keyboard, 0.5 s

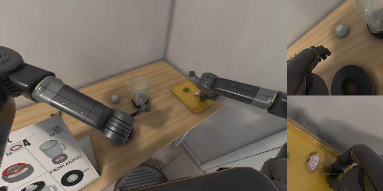R 368 525 424, 0 100 0, 88 0 48, 0, tips 15 37 123, 23 51 124, 6 51 123, -10 40 62, -21 39 56. L -113 462 221, 0 100 0, 57 0 -82, 96, tips 15 28 113, 21 -122 114, 4 -122 115, -13 -122 111, -28 -117 92. Base. Head -10 49. Camera 543, 0 76 65, 100 0 0

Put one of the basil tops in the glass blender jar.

R> d1 r25 thumb 0 2 0 index 0 -2 0 middle 0 -2 -1 ring 0 1 -3 little -1 1 -3 L> x1
